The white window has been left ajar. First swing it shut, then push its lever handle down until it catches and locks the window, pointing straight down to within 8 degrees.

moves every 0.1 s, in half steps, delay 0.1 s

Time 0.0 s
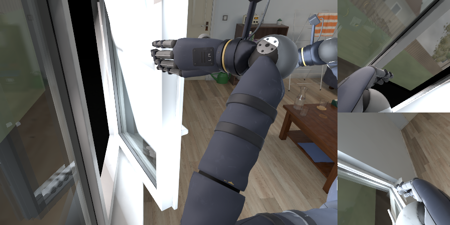C530 R576562447403522497507542591096t515488623i521606624m504606625r487607622l472604602e672567478 L508531385484514598598491517096t515512623i521394624m504394625r487393622l472396602e512581296

hold
L504516515494498508500
L511540535485492520500
L515558550482490528500
L517566554480490529500
L520572551479490528500
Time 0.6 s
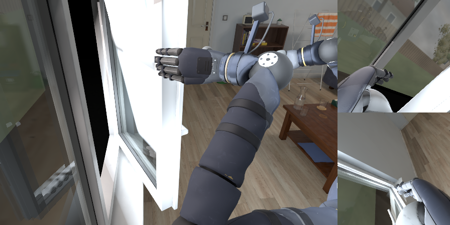C530 R576562447403522497507542591096t515488623i521606624m504606625r487607622l472604602e672567478 L510541393476522595597509523096t515512623i521394624m504394625r487393622l472396602e511583300

L524578545479490528500e496510532
L528582539479490528500
L534586537476490528500
L540590535475490526500
L543590532475490523500e502514561
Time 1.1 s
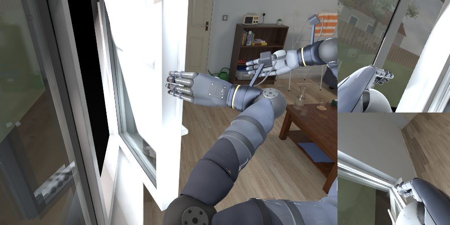C530 R576562447403522497507542591096t515488623i521606624m504606625r487607622l472604602e672567478 L518567405458533584586543526096t515512623i521394624m504394625r487393622l472396602e510588315

L535572523479490518500e504506554
L523544512485494510500
L515526506491496505500
L515522506493498504500e504490523
L520522512491498505500e507420520
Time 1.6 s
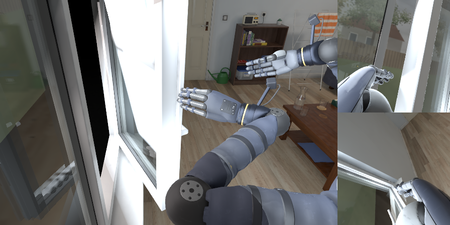C530 R576562447403522497507542590096t515488623i521606624m504606625r487607622l472604602e672567478 L524579409449539577580555525096t515512623i521394624m504394625r487393622l472396602e511589324

L516522510491498505500e520358515
L511522504490494503500e533352514
L519532507485492504500e556358545
L531552518476490509500e590358589
L536562527469486513500e610386616
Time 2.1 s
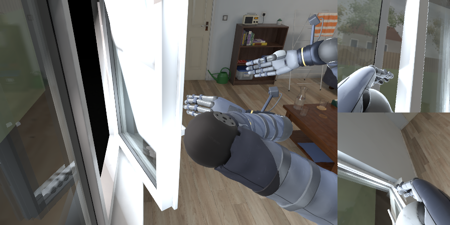C530 R576562447403522497507542591096t515488623i521606624m504606625r487607622l472604602e672567478 L530590412443544569574564521096t515512623i521394624m504394625r487393622l472396602e525550337

L540560535466484513500e605438619
L540558545465486511500e587482607
L537558550465488511500e568510594
L528556555464490510500e555530582
L521554563464490510500e542546572
